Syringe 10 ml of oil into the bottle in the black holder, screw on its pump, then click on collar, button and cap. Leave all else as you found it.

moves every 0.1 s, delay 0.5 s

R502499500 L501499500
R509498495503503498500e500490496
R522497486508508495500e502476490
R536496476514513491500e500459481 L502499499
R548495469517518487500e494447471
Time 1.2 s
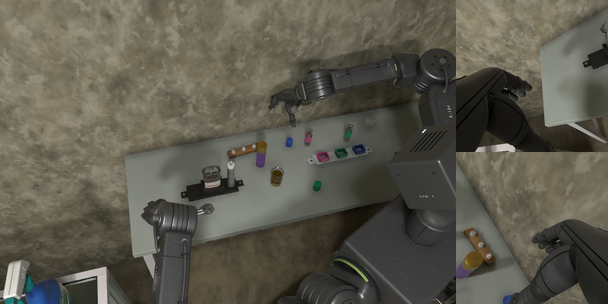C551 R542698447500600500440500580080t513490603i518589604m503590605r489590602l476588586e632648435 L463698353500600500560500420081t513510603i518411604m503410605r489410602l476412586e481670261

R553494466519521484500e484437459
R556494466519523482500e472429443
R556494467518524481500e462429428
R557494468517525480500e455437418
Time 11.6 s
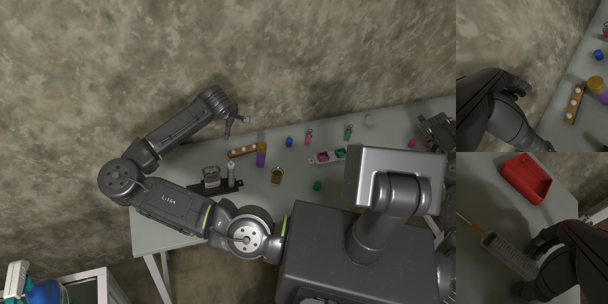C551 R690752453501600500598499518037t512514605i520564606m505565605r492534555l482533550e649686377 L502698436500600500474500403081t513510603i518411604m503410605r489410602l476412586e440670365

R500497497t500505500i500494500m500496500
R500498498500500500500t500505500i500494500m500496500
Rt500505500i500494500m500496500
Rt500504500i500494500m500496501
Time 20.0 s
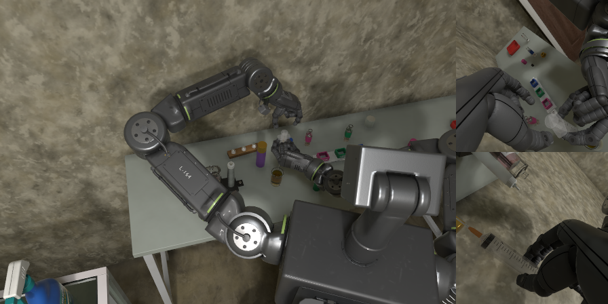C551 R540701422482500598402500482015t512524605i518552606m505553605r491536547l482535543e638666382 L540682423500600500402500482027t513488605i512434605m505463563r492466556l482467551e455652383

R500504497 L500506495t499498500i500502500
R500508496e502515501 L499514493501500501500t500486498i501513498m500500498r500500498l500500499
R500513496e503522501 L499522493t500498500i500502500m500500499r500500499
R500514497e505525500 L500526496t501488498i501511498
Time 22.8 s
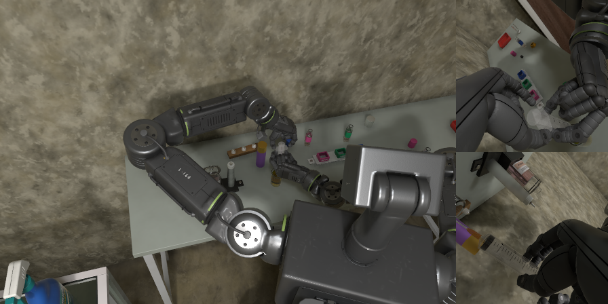C551 R540714421482500598402500482015t511524605i519551605m505553606r491536547l482535543e640683381 L540703421500600500402500482023t513485604i513436606m505463562r492466556l482467550e452658383

Lt500496500i500506500
Lt500496500i500506500
Lt500496500i500505500
Lt500496500i501506500
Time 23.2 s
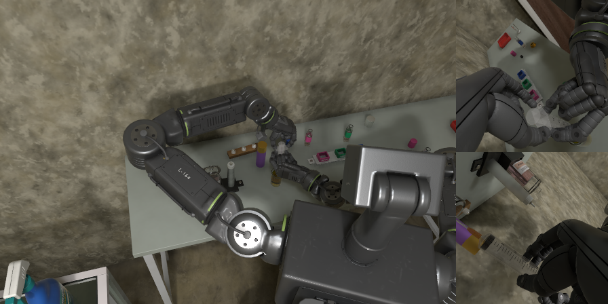C551 R540714421482500598402500482015t511524605i519551605m505553606r491536547l482535543e640683381 L540704421500600500402500482017t513481604i513441606m505463562r492466556l482467550e452658383

Lt500496500i500501500
Lt500499500i500502499
Lt500491497i501511496m500500499r500500499
Lt501482494i503521492m500500497r500500497l501500498
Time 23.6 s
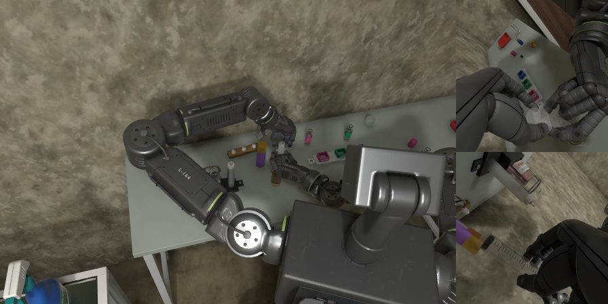C551 R540714421482500598402500482015t511524605i519551605m505553606r491536547l482535543e640683381 L540704421500600500402500482009t513477604i513447606m505463562r492466556l482467550e452658383

Lt502475489i505527487
L500499498m500500497
Lt503479490i500518489m500500497r500500498l500500498
Rt501524492i499485494m500494498 Lt505481491i502515491r500500498
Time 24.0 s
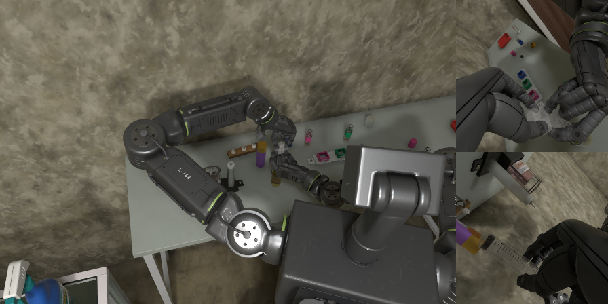C551 R540714421482500598402500482015t511524605i519551605m505553606r491536547l482535543e639683381 L540704421500600500402500482006t513475605i513449606m505463562r492466556l482467550e452658383

Lt504508503i498490505m500500504r500500503l500500503
Li498493505
hold
Lt503492499i500502499m500500501r500500501l500500501
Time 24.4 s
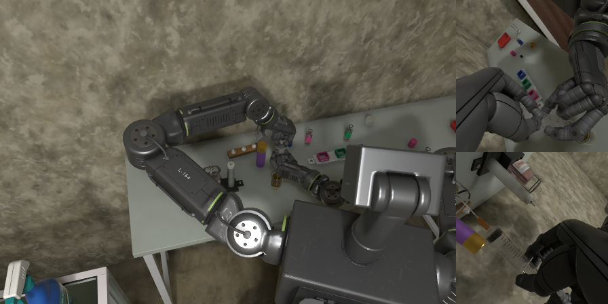C551 R540713421482500598402500482015t513524605i519551605m505552606r491536547l482535543e640683381 L539704421500600500402500482000t509466601i516463601m505463559r492466553l483467548e452659383

Lt503479493i503514492m500500498r500500498l500500498
Lt504470487i505522486m500500497
Lt504473487i505522486r500500497l501500498
Li504521487m500500497l501500498
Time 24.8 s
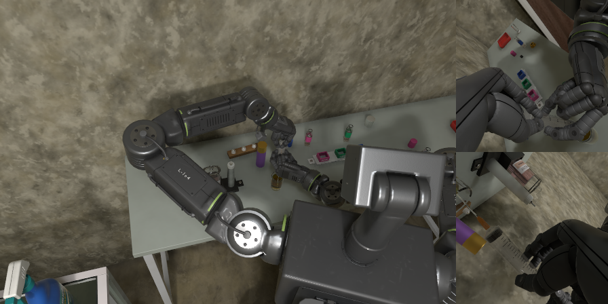C551 R540714421482500598402500482015t513523605i520551605m505552606r491536547l482535543e640683381 L539704421500600500402500482000t512472604i514459605m505463562r492466555l482467550e452659383

R501499499 Lr500500498
Li505521486m500500497r500500498l500500498
Lt506474487i505522486r500500498l500500498
Li504522486m500500497r500500498
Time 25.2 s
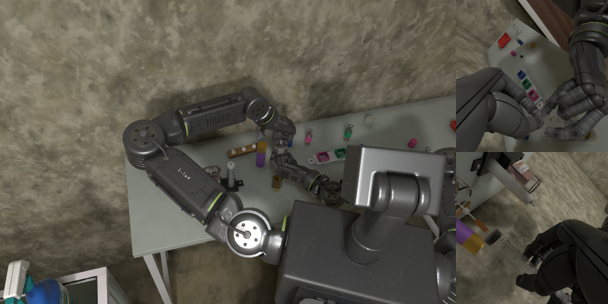C551 R540714421482500598402500482015t512524605i521551605m505553606r491536547l482535543e640683381 L539704421500600500402500482000t511467603i515461604m505463560r492466554l482467548e452659383

Lt507476488i504519488
Lt506489495i501506496m500500501r500500501l500500501
Lt506511501i498482503m500500505r500500503l500500503
R500500497 Lt504525504i496468507
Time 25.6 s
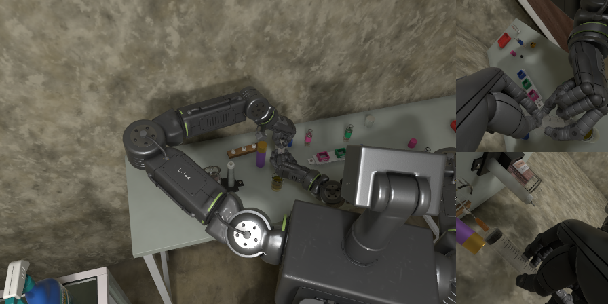C551 R540714421482500598402500482015t512524605i521551605m505553606r491536547l482535543e640683381 L539704421500600500402500482000t510466603i515462603m505463557r492467551l482467546e452659383

Lt504525504i497467507m500500505
Lr500500502l500500501
Ri497486494m500493496 Lt501508500l500500502
Lt500503500m500500501
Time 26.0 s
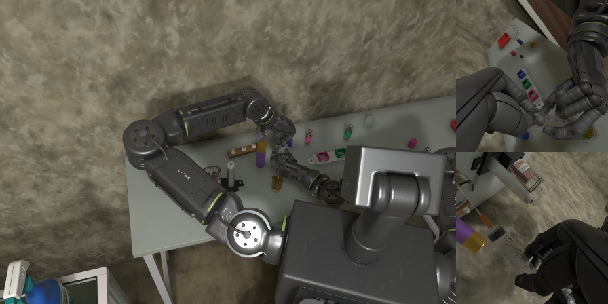C551 R540713421482500598402499482015t513523605i520551605m505552606r491536547l482535543e640683381 L539704421499600500402500482000t508459601i517470599m505463556r492467551l482467546e452659383

Li499499500r500500501
hold
hold
Lt501500500
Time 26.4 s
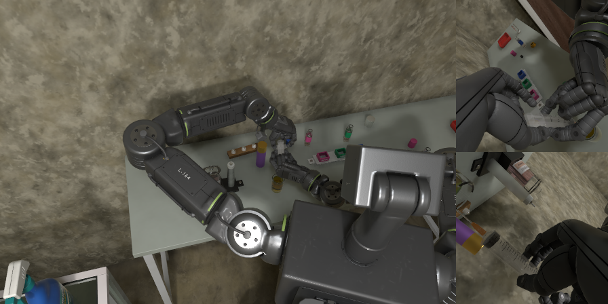C551 R540714421482500598402500482015t511524605i521551605m505553606r491536547l482535543e640683381 L539704421500600500402500482020t512483604i514438605m505463561r492467554l482467548e452659383

hold
hold
L500494500
L500489501
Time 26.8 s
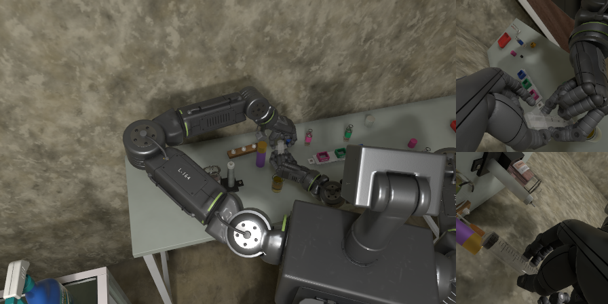C551 R540714421482500598402500482015t511524605i520551605m505553605r491536547l482535543e640683381 L539704421500600500402500482023t512485604i513436605m505463562r492467555l482467550e452659383

L499485504
L499485505
Rt504523491 L500489505
hold
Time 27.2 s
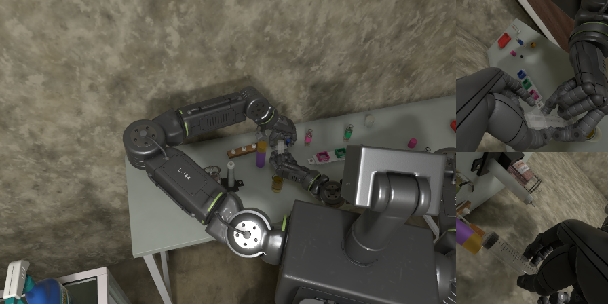C551 R540714421482500598402500482015t511524605i520551605m505553605r491536547l482535543e640683381 L539704421500600500402500482023t513485604i513436605m505463562r492467555l482467550e452659383

hold
L500499498500500499500
L500499498
hold
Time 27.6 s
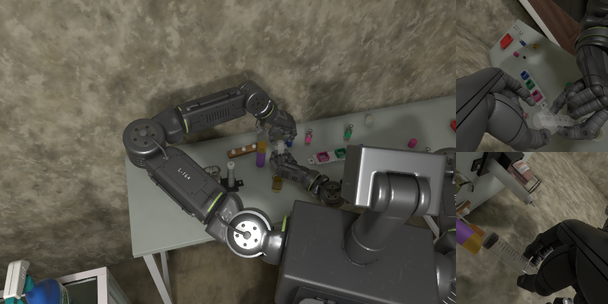C551 R540714421482500598402500482015t511524605i520551605m505553605r491536547l482535543e640683381 L539699423500600500402500482023t513485604i513436605m505463562r492467555l482467550e452658383

Rt505523492i497485494
Lt500503501i500496501m500500504
Lt500510502i502488502m499496519
Lt500519500i504480500m499477536
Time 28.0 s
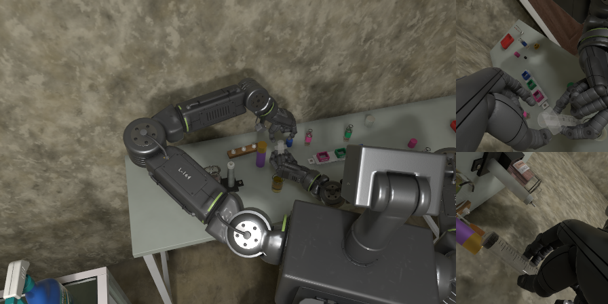C551 R540714421482500598402500482015t511524604i520551605m505553605r491536547l482535543e640683381 L539698423500600500402500482023t513485604i513436605m505463562r492467555l482467550e452657383

Lt500521499i506482499m500456538
Lt500516497i506486497m501455523
Lt500509498i504493498m501467507
Lm501484500
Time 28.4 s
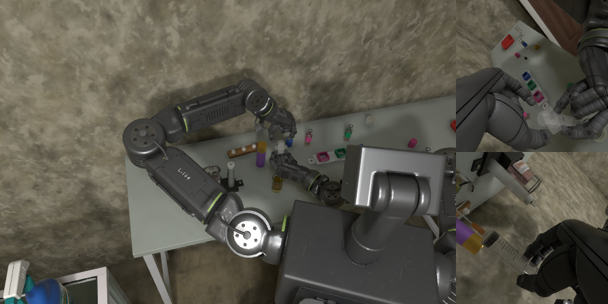C551 R540714421482500598402500482015t512524605i519551605m505553605r491536547l482535543e640683381 L539698423500600500402501482025t513487605i513434606m505464565r492467555l482467550e452658383

hold
hold
Lm500499500
hold
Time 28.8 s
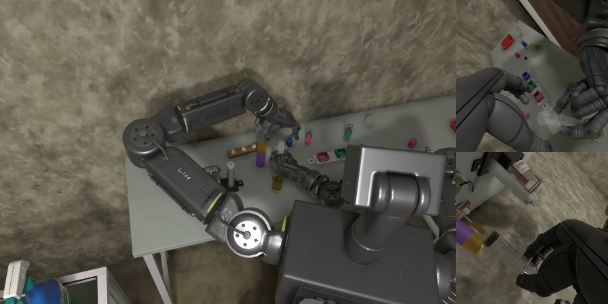C551 R540714421482500598402500482015t512524605i519551605m505553605r491536547l482535543e640683381 L539698423500600500402500482079t513508604i519413605m505421606r492467555l482467550e452658383

hold
hold
hold
hold
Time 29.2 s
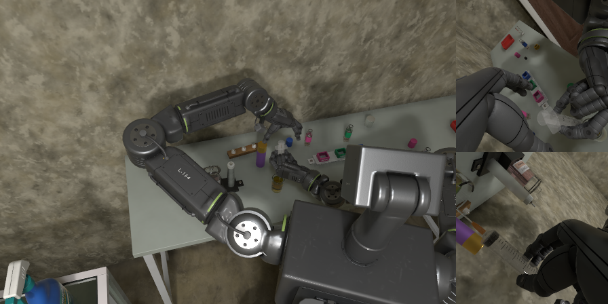C551 R540714421482500598402500482015t512524605i519551605m505553605r491536547l482535543e640683381 L539698423500600500402500482081t513510603i520411604m506411605r492467555l482467550e452658383

hold
hold
hold
hold
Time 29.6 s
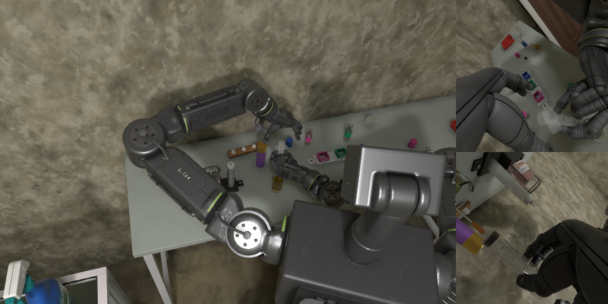C551 R540714421482500598402500482015t512524605i519551605m505553605r491536547l482535543e640683381 L539698423500600500402500482081t513510603i520411604m505410605r492467555l482467550e452658383

hold
hold
hold
hold
